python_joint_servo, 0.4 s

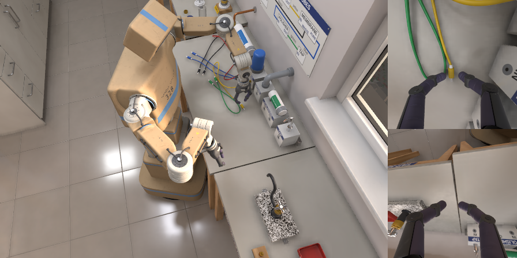R joints 98 47 -102 131 -79 -23 68, 386 -275 128, 38 1 -92, -24 97 -9, 23, tips 0 -20 146, 0 20 147. L joints 96 12 -120 78 -58 9 12, 455 157 48, 5 -6 -100, 83 56 1, 24, tips 0 20 146, 0 -20 146. Torso joints 503. Base. Camera 415 -836 1328, -14 51 -85, 98 17 -6
right.servo_j([1.709, 0.814, -1.776, 2.283, -1.370, -0.407, 1.186])
right.gripper.move(0.023)
right.move_thumb(0.000, -0.020, 0.146)
right.move_index(0.000, 0.020, 0.147)
left.servo_j([1.684, 0.206, -2.102, 1.361, -1.006, 0.161, 0.214])
left.gripper.move(0.024)
left.move_thumb(0.000, 0.020, 0.146)
left.move_index(0.000, -0.020, 0.146)
torso.move(0.503)
base.move(0.000, 0.000, 0.000)

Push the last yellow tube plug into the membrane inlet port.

right.gripper.move(0.024)
left.servo_j([1.648, 0.164, -2.139, 1.225, -0.982, 0.213, 0.124])
